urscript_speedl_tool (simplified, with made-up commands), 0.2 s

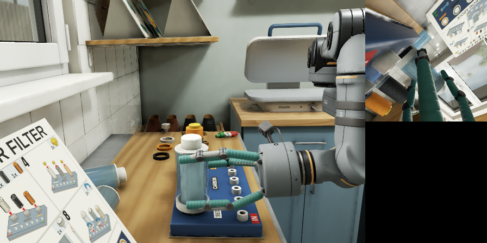R 7 248 544, -98 12 14, -14 0 -99, 91. Base. Camera 1207, -1 24 97, 100 3 0

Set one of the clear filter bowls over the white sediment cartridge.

speedl(in_tool([0.000, -0.001, 0.002, 0.00, 0.03, -0.01]), a=5)
rq_move(17)
set_base([0.000, 0.000, 0.00])
